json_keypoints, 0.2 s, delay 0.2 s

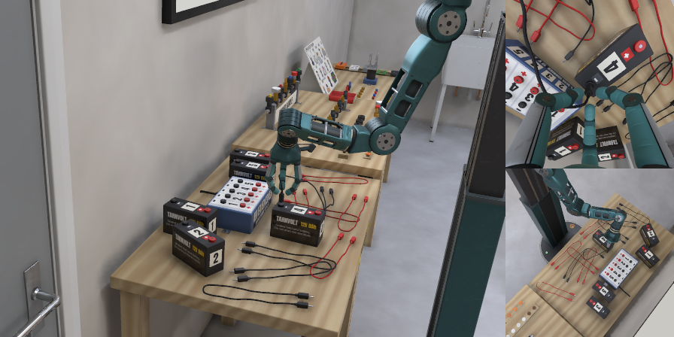R 441 78 153, 0 0 -100, -27 96 0, 23, tips 0 -19 153, 17 10 153, -17 10 152. Base. Camera 99 1633 888, 25 -89 -39, -95 -30 6
{"arm": {"points": [441.3, 77.7, 272.8, 447.2, 57.3, 152.7, 435.6, 98.7, 152.8], "thumb": [0.0, -19.2, 152.7], "index": [17.4, 10.0, 152.8], "middle": [-17.5, 10.1, 152.1]}, "base": [0.0, 0.0, 0.000]}

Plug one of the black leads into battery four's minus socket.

{"arm": {"points": [442.1, 77.1, 272.6, 445.9, 64.4, 152.6, 438.7, 90.1, 152.6], "thumb": [0.0, -9.3, 152.8], "index": [9.4, 5.3, 153.0], "middle": [-10.4, 5.9, 153.0]}, "base": [0.1, 0.0, 0.000]}
